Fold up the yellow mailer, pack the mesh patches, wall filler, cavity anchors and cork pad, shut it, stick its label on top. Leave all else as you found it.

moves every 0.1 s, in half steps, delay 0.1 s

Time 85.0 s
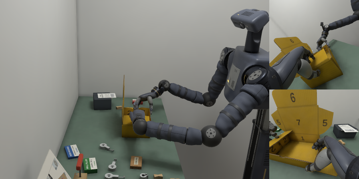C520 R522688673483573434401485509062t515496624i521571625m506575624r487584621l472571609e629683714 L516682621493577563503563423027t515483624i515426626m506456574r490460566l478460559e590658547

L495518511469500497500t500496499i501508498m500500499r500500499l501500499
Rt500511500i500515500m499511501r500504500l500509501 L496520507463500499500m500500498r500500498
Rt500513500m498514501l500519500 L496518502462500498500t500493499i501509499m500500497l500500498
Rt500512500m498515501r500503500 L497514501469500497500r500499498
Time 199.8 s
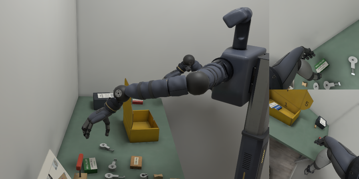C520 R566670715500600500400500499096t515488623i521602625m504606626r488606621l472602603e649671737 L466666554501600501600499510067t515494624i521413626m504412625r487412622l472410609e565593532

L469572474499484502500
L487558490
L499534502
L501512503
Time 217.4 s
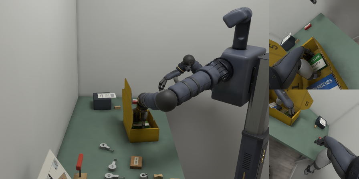C520 R566670715500600500400500499096t515488623i521602625m504606626r488606621l472602603e649670738 L521698648500600500517500401051t515487624i521421626m505421625r487421622l473424609e540620552

L500498500t500488499i500506499m499503500l499500500
hold
Lt500491499i500505499r500501500
Lt500497500i500502500m501501500l501500500
Lt500501500i500499500m501499499r500499500l501499500
L500500500t500502500i500498500m501498499r500498500l501498500
Lt500503500i500497500m500497500r500496500l500496500
Li500497500m500497500
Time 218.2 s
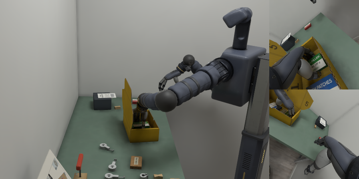C520 R566670715500600500400500499096t515488623i521602625m504606626r488606621l472602603e649671738 L521698648500600500517500401055t515489624i521419625m505419625r487420622l474423609e540621552

Lr500497500l500497500
Ll500496500
Lt500499500l500496500
Ll499496500
Ll499497500
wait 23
R507504500 L500476500
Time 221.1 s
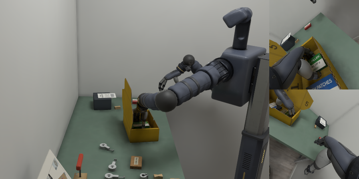C520 R566670715500600500400500499096t515488623i521602625m504606626r488606621l472602603e649671738 L521698648500600500517500401059t515490624i522417625m505417625r487416622l472414609e540621552

R515510498 L500450500
R520512498 L500428500
R520510498 L502420501
R518510497 L501414510
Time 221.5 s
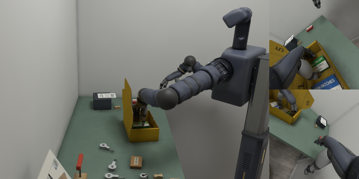C520 R569671715500600500400500499096t515488623i521602625m504606626r488606621l472602603e652672737 L521689648500600500517500401059t515490624i522416625m505417625r487416622l472414609e541617550

R515512498 L500420523
R517512499 L499446556498504499500e470520538
R517512499 L498474588500506500500e452544571
L496490603500508500500
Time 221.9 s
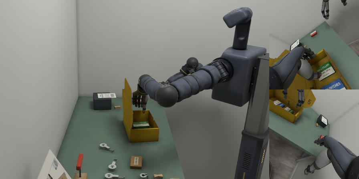C520 R573674714500600500400500499096t515488623i521602625m504606626r488606621l472602603e657673737 L521673654500600500516500401059t515490624i522416625m505417625r487416622l472414609e539616552

R502504501 L496496606500508500500
L496496606500508500500
L496498603500508500500
L498498602500508500500
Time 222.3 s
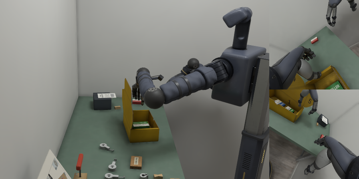C520 R574675714500600500400500499096t515488623i521602625m504606626r488606621l472602603e658673737 L520672676500600500510500401059t515490624i522416625m505417625r487416622l472414609e529627573

L497496604502506501500
L497496604502506501500
L497496604502508501500
L497496604501508503500e495500605
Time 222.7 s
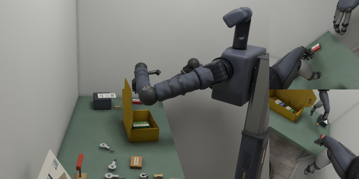C520 R574675714500600500400500499096t515488623i521602625m504606626r488606621l472602603e658673737 L520671698501600500505500400059t515490624i522416625m505417625r487416622l472414609e524632596

L496498603501508503500e500494603
L496498603502508501500
L497500601500506500500
L498516592500506500500
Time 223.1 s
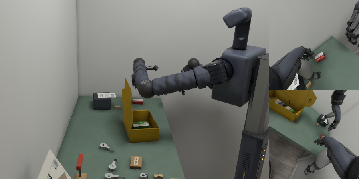C520 R574675714500600500400500499096t515488623i521602625m504606626r488606621l472602603e658674737 L519671721500600500499500400059t515490624i522416625m505417625r487416622l472414609e524632619

L499532579502506501500
L498546546
L499544513
L499530497
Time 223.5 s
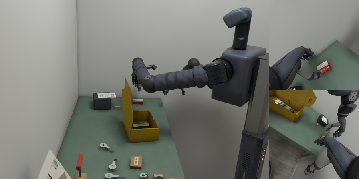C520 R574675715500600500400500499096t515488623i521602625m504606626r488606621l472602603e658674737 L519676737500600499495499400059t515490624i522416625m505417625r487416622l472414609e530633636

hold
hold
L500500500
hold
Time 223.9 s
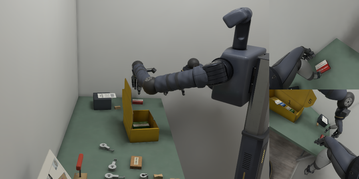C520 R574675714500600500400500499096t515488623i521602625m504606626r488606621l472602603e658674737 L519680737500600500495500400059t515490624i522416625m505417625r487416622l472414609e531635636

hold
hold
hold
hold
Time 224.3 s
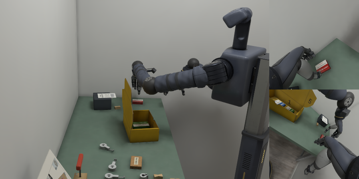C520 R574675714500600500400500499096t515488623i521602625m504606626r488606621l472602603e658674737 L519680737500600500495500400059t515490624i522416625m505417625r487416622l472414609e531635635

hold
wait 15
L500520500t500497500i499501500r500501500l500501500
L502540501t500493500i499503500m500502500
L501554503t500497500i500501500m499501500
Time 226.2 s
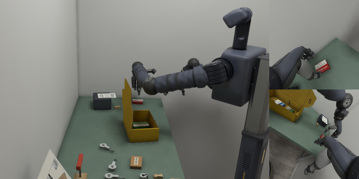C520 R574675714500600500400500499096t515488623i521602625m504606626r488606621l472602603e658674737 L519683737500600500495500400057t516489624i521417625m505417625r487416622l472415609e531635636

L499556502t499501500
L500552500
L500542500
L500534500t500501500
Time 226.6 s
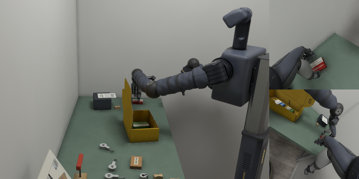C520 R574675714500600500400500499096t515488623i521602625m504606626r488606621l472602603e658674737 L519694738500600500495500400055t515488624i521418625m504418625r487417622l472415609e534640637

L500528500
L500516500
hold
hold
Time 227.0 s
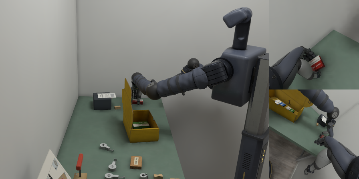C520 R574675714500600500400500499096t515488623i521602625m504606626r488606621l472602603e658674737 L519699738500600500495500400056t515488624i521418625m504418625r487417622l472415609e535643637

hold
Lt500495500i500505500m500505500r500505500l500505500
hold
Li500505500m500505500r500505500l500505500
Lt500496500i500505500m500505500r500505500l500504500
Lt500496500i500505500m500505500r500505500l500505500
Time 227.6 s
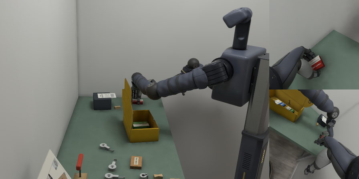C520 R574675714500600500400500499096t515488623i521602625m504606626r488606621l472602603e658674737 L519699738500600500495500400046t515484624i521423626m504423625r487422622l473420609e535643637

Lt500496500i500505500m500505500r500505500l500505500
Lt500499500i500501500m501500500r500505500l500505500
Lt500494499i500502500
Lt501489498i500504499m500501499r500501500
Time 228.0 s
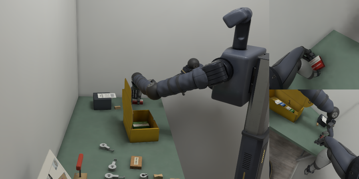C520 R574675714500600500400500499096t515488623i521602625m504606626r488606621l472602603e658674737 L519699738500600500495500400043t515484625i521426626m504426625r487427622l473427609e535643637

Lt500487498i500505499m500502499r500502499
Lt500487498i500507499m500504500l500501500
Lm500504500l500502500
Lr501502500
Lt499488498
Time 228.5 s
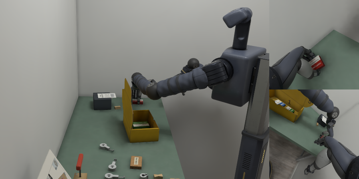C520 R574675714500600500400500499096t515488623i521602625m504606626r488606621l472602603e658674737 L519699738500600500495500400040t516481624i521426626m504426625r487427622l473429609e535643637

Lm500503499
hold
L500490500e494490499
L500470500
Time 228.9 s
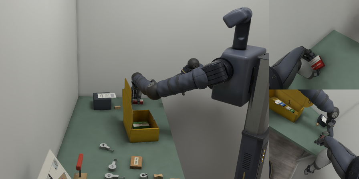C520 R574675714500600500400500499096t515488623i521602625m504606626r488606621l472602603e658674737 L519699737500600500495500400040t515482624i521426626m504426625r488427622l473429609e535643637

L500446500
L500428500
L499414497
L501408491
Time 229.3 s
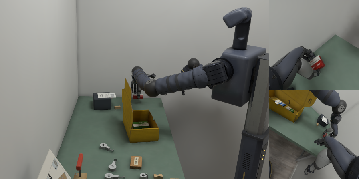C520 R574675714500600500400500499096t515488623i521602625m504606626r488606621l472602603e658674737 L518687738500600500495500400040t515482624i521426626m504426625r488427622l473429609e532638636

L502416471500498500500
L504438439500496500500e469476436
L502462412500494500500
L502482398499492497500
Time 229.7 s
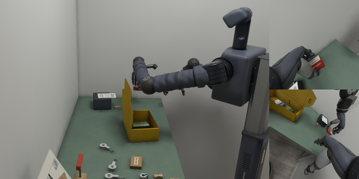C520 R574675715500600500400500499096t515488623i521602625m504606626r488606621l472602603e658673737 L519671729499600500497500400040t515482624i521426626m504426625r488427622l473429609e527632629

L504496394499492497500
L504500394498492499500
L504500394498492499500
L504500394498492499500
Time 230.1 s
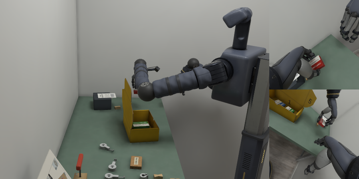C520 R574675714500600500400500499096t515488623i521602625m504606626r488606621l472602603e658673737 L519669706500600500503500400040t515482624i521426626m504426625r488427622l473429609e523632606

L504500394500494500500
L504500394500494500500
L504500394498492499500
L505498395498492499500
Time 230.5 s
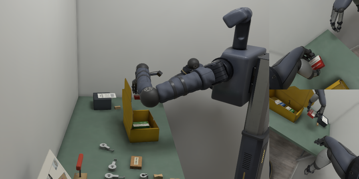C520 R574675714500600500400500499096t515488623i521602625m504606626r488606621l472602603e658673737 L520669683499600501509501400040t515482624i521426626m504426625r488427622l473429609e526630583

L504498397498494499500
L503498396498494499500
L503504399500492500500
L503512403500492500500
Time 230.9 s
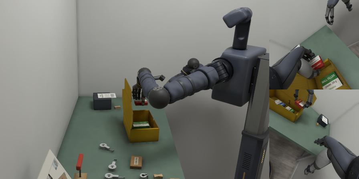C520 R574675714500600500400500499096t515488623i521602625m504606626r488606621l472602603e658673737 L521669661500600500514500401040t515482624i521426626m504426625r488427622l473429609e533621561

L502524424
L501536461499498497500
L501536491
L499522502
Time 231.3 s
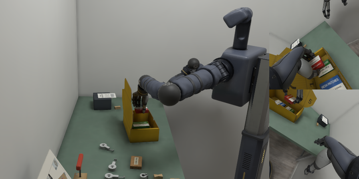C520 R574674714500600500400500499096t515488623i521602625m504606626r488606621l472602603e658673737 L521675648500600500517500402040t515482624i521426626m504426625r488427622l473429609e542612548

hold
hold
hold
hold
